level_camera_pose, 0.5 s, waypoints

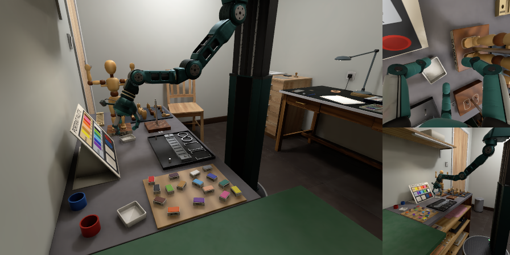R -319 352 904, -25 92 29, 36 -19 91, 72, tips 0 -44 152, 38 22 153, -38 22 153. Base. Camera 1215, 0 37 93, 100 1 0
R420588476475592529536481591072t500500500i500500500m500500500 B500500500

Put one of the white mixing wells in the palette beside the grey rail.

R422595474478592531543481588061t500505500i496497500m505497500
